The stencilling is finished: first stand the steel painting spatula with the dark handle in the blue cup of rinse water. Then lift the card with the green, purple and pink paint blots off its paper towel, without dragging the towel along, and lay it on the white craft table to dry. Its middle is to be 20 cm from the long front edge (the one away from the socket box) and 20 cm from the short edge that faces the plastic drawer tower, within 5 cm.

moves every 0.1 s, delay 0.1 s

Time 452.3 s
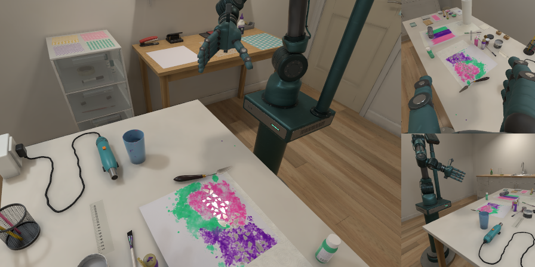C539 R514574433490547412401500511126t500424645i535574647m512574647r488574647l465574647

hold
Ri500503499l500503499
Ri500511495l500511495
Ri500517491l500517491
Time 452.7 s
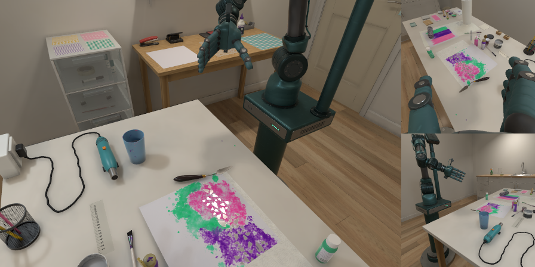C539 R514574433490547412401500511126t500424645i535577646m512574647r488574647l465577646

Ri500521487l500521487
Ri500517489l500517489
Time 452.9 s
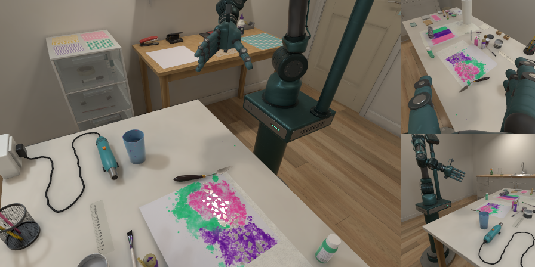C539 R514574433490547412401500511126t500424645i535589639m512574647r488574647l465589639

Ri500512492l500512492
Ri500508494l500508494
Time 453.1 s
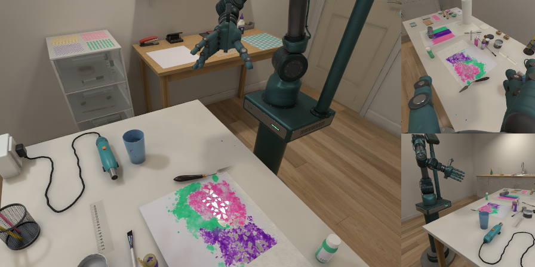C539 R514574433490547412401500511126t500424644i535599632m512574647r488574647l465599632

hold
hold
R498504496502504498500t500504500m500496500r500496500
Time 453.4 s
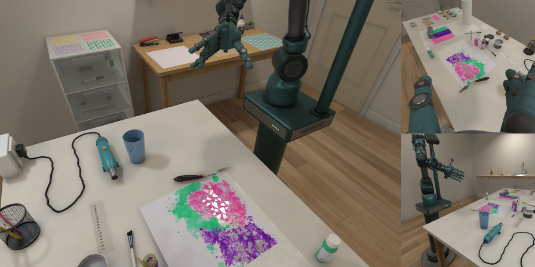C539 R514574433490547412401500511126t500424644i535602630m512574647r488574647l465602630

R495510490505509496500t500507500m500493500r500493500
R492517483508515493500t500510500m500490500r500490500
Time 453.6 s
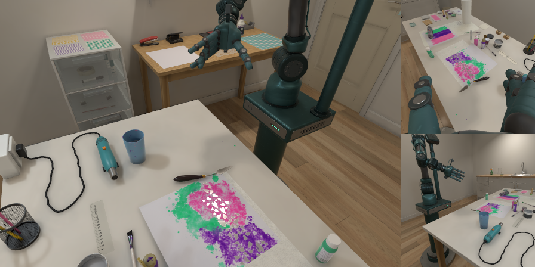C539 R514574433489548413401500513126t500425645i535602629m512573647r488573647l465602629

R490521479511519491500t500511500m500490500r500490500
R488523477512522491500t500510499m500490499r500490499
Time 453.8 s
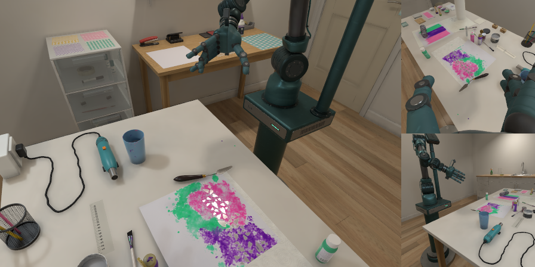C539 R512579428482554418403505525115t500432645i535603629m512565647r488565647l465603629

R488523476513523491500t500508499m500490499r500490499
R487523476513523491500t500506500m500489500r500489500
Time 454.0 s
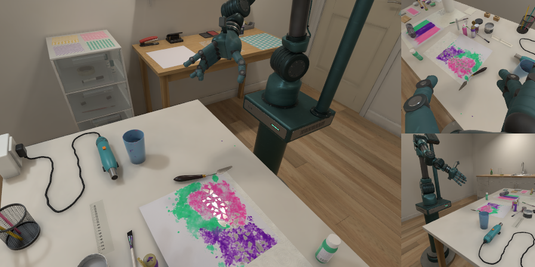C539 R509584424474562426409509540103t500437645i535603629m512558647r488558647l465603629

R486523475513524490500t500506499m500489500r500489500
R485526472514525489500t500507499m500488500r500488500
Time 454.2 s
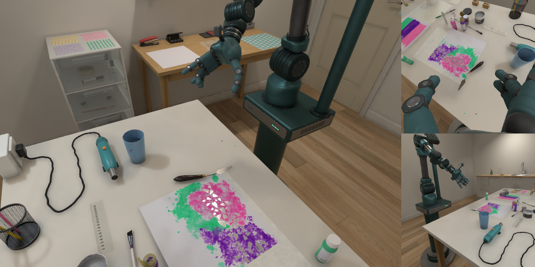C539 R507588419468570437417510554094t500440645i535603629m512552647r488552647l465603629

R485527470514527489500t500508499m500488500r500488500
R484529469515528489500t500509500m500488500r500488500
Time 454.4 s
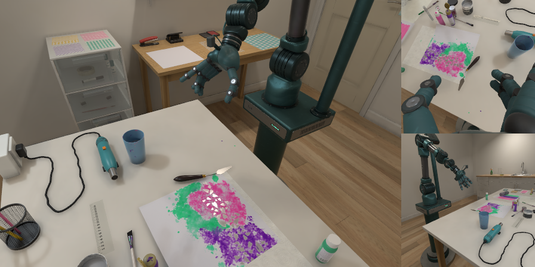C539 R504594414464579450428511569083t500444644i535603629m512545646r488545646l465603629

R483530469515528488500t500510500m500488500r500488500
R483531469516528488500t500510500m500488500r500488500
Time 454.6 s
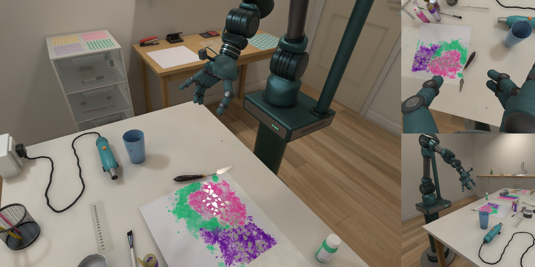C539 R500600408462586465443508582073t500447644i535603629m512538647r488538647l465603629

R484531472516528488500t500511500m500490500r500490500
R485531474515528488500t500511500m500495500r500495500
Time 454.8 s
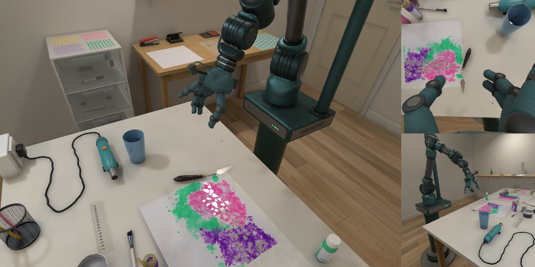C539 R497606402465592482461503592061t500452644i535603629m512531647r488531647l465603629

R485534478512523490500t500510500m500496500r500496500
R486540481507512495500t500511500
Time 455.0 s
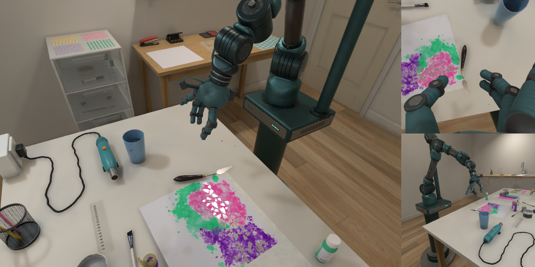C539 R494612398470596497479496598052t500458645i535603629m512528647r488528647l465603629

R487546485503504498500t500512500
R489549490t500503500m500497500r500497500
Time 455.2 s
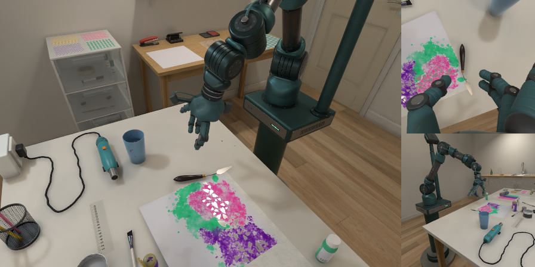C539 R492620394473596503485492599045t500463645i535603629m512526647r488526647l465603629

R491546494t500511498i500498502m500490498r500490498l500498502
R493538496t500502500i500500499m500501500r500501500l500500499
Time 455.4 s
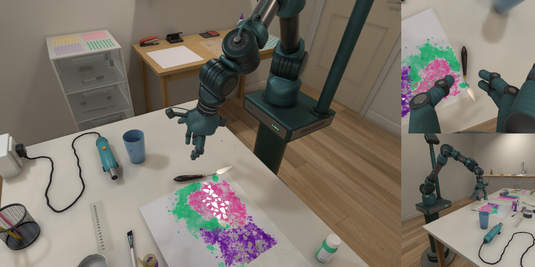C539 R490630392474596504486492599040t500466645i535603629m512525647r488525647l465603629

R495524498t500505500m500503500r500503500
R498512499m500505501r500505501
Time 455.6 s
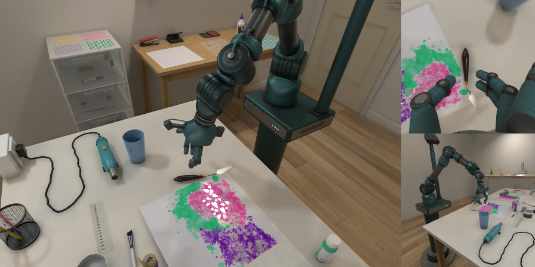C539 R488637392474596504485492599035t500469644i535601631m512522646r488522646l465601631

Ri500504496l500504496
Ri500504496l500504496
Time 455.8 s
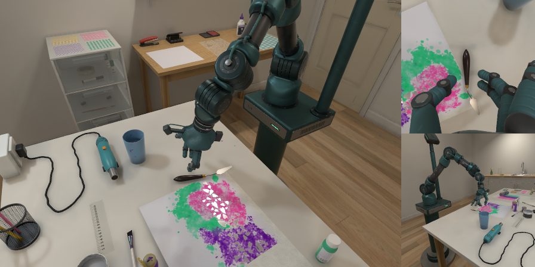C539 R488639392474596504485492599037t500471644i535599632m512525646r488525646l465599632

hold
R500501500
R498508500
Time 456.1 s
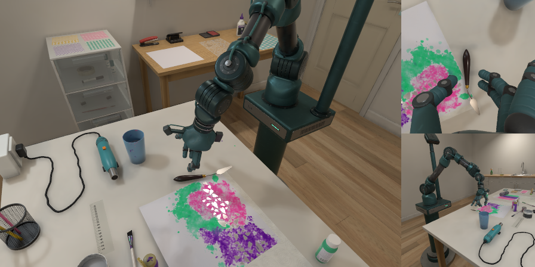C539 R488639392474596503485492599036t500471644i535599632m512526647r488526647l465599632

R496518500
R493529500
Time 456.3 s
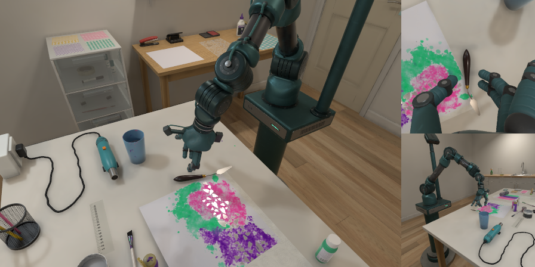C539 R488641392474596504485492599036t500472644i535599632m512526647r488526647l465599632

R492536500i500504496l500504496
R492534500
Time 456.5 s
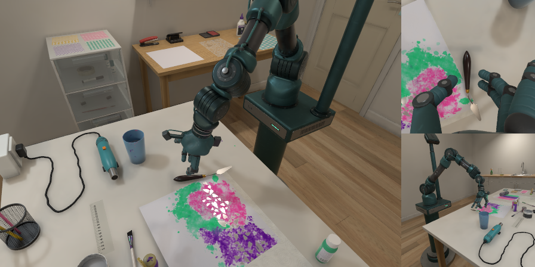C539 R486647392474596504485492599036t500472644i535599632m512526647r488526647l465599632

R494528501
R496518500i500504496l500504496
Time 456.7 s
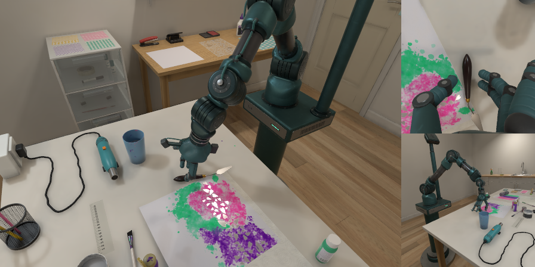C539 R485654392474596504485492599036t500472644i535599633m512526647r488526647l465599633

R497512500
hold
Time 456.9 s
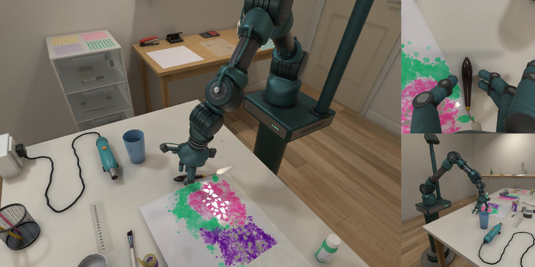C539 R484657392474596504485492599036t500472644i535599633m512526647r488526647l465599633

Ri500504496l500504496
hold
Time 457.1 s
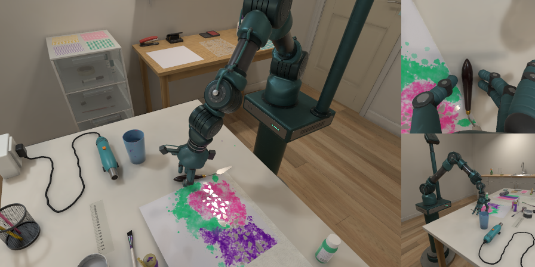C539 R484658392474596504485492599036t500472644i535598633m512526647r488526647l465598633

Rt500504500m500496500r500496500
Rt500505500m500495500r500495500
Rt500505500m500495500r500495500
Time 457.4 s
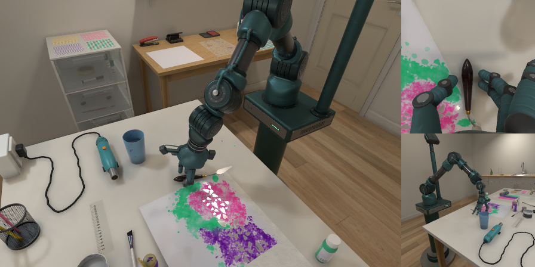C539 R484658392473596503485492599033t500473644i535598633m512524647r488524647l465598633

Rt500505500m500495500r500495500
Rt500505500m500495500r500495500
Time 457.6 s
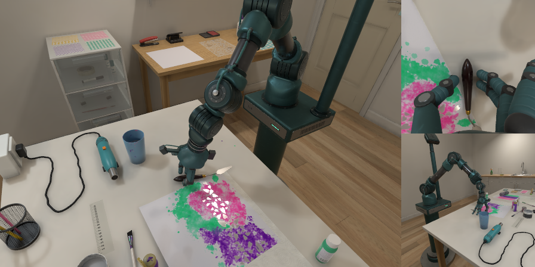C539 R484658392473596503485492599027t500475644i535598633m512521647r488521647l465598633

Rt500505500m500495500r500495500
Rt500505500m500495500r500495500
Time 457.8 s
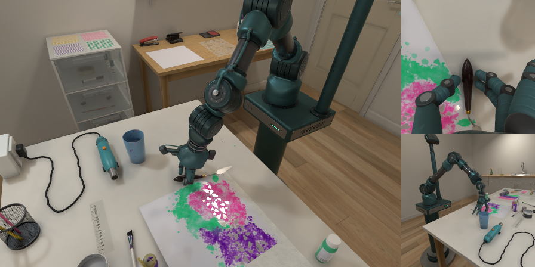C539 R484658392473596503485492599022t500478644i535598633m512518647r488518647l465598633

Rt500505500m500495500r500495500
Rt500505500m500495500r500495500
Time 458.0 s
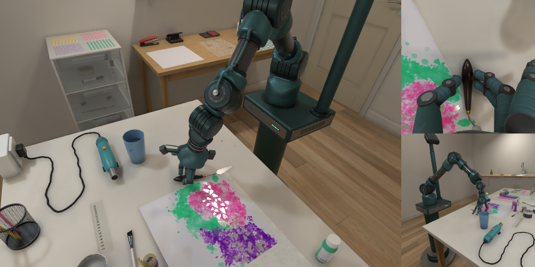C539 R484658392473596503485492599017t500480644i535598633m512516647r488516647l465598633

Rt500501500m500499500r500499500
Rt500506498i500503497m500495498r500495498l500503497
Rt500512495i500500499m500491496r500491496l500500499
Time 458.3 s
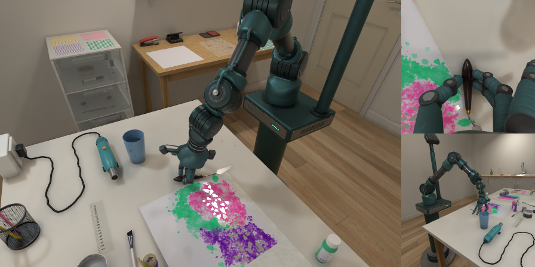C539 R484658392473596503485492599016t500481645i535598633m512515647r488515647l465598633

Rt500516493i500497503m500487494r500487494l500497503
Ri500495503m500489496r500488495l500496503
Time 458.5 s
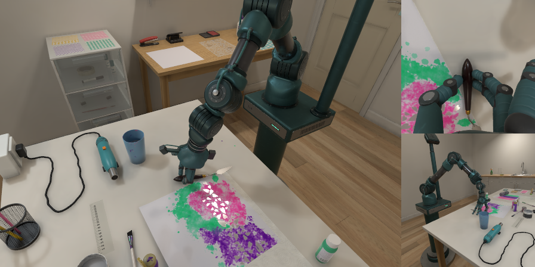C539 R484658392473596503485492599013t500482644i535596635m512513646r488514647l465596635

Rt500515494i500496503m500489496r500487495l500496503
Ri500495503l500496503
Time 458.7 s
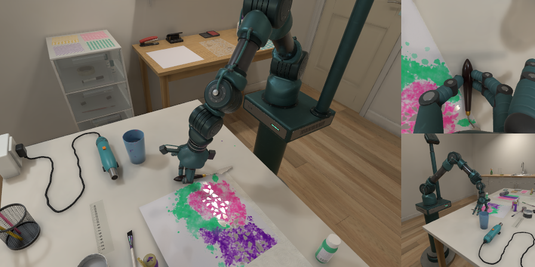C539 R484658392473596503485492599012t500483644i535593637m512513646r488514646l465594637

Ri500493504l500495503
Ri500495503l500497502
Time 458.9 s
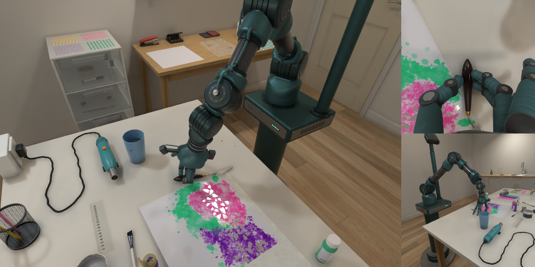C539 R484658392473596503485492599012t500483644i535590639m512513646r488514647l465592638

Ri500494503l500498501
R500499500i500494503l500497502
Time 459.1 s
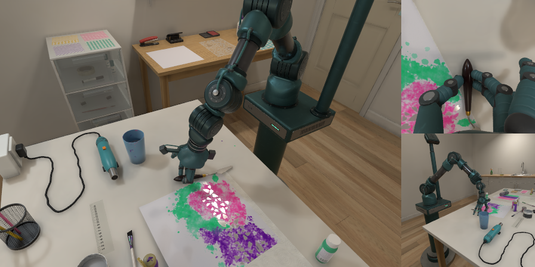C539 R484658392473596503485492599012t500483644i535587641m512513646r488514647l465589640

R500491500
R500481500i500495503l500496502
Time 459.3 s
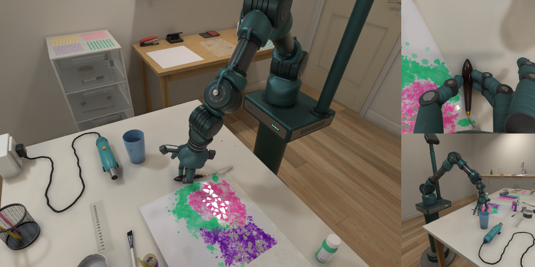C539 R484658392473596504485492599012t500483644i535583643m512512646r488514647l465588641

R499469500
R498461501499500501500
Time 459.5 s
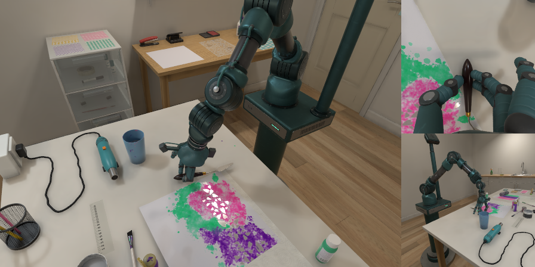C539 R484653392474596503485492599012t500483644i535581644m512512646r488514647l465585642

R493454503498501505500i500499500m500491497r500486494l500497501
R489449505497501509500
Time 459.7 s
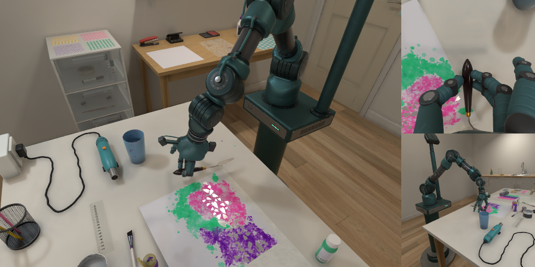C539 R483645392472596503485493599012t500483644i535579645m512512646r488514647l465584642

R485447507496501511500l500496502
R482446508496501513500i500499500l500496502
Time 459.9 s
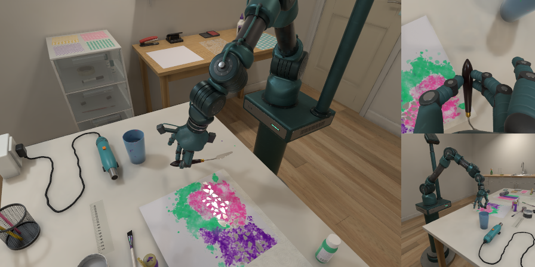C539 R480635393466594500486495599012t500483644i535579645m512512646r488514647l465582643

R481446509496501514500
R481447508496500514500
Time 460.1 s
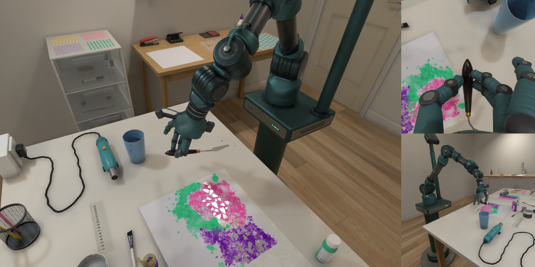C539 R477624394458591498487496599012t500483644i535578645m512512646r488514647l465579645

R478448510495500514500
R475452511495501515500
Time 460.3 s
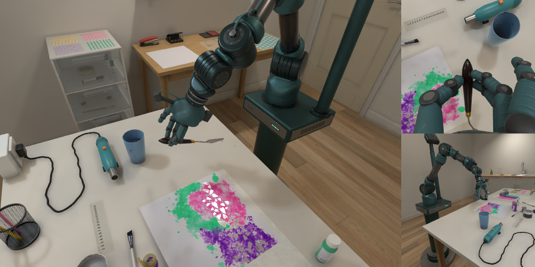C539 R472613396449586495488499599012t500483644i535578645m512512646r488514647l465578645

R470456513494502518500
R466462514493501521500
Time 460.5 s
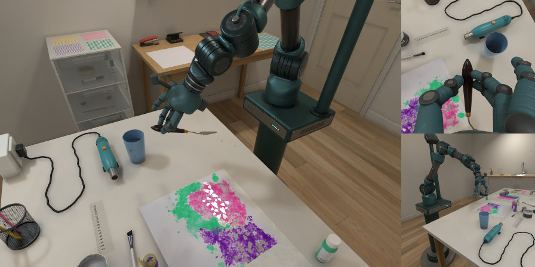C539 R467603398441580492488501599012t500483644i535578645m512512646r488514647l465578645

R460469517492501524500
R456475519491502527500
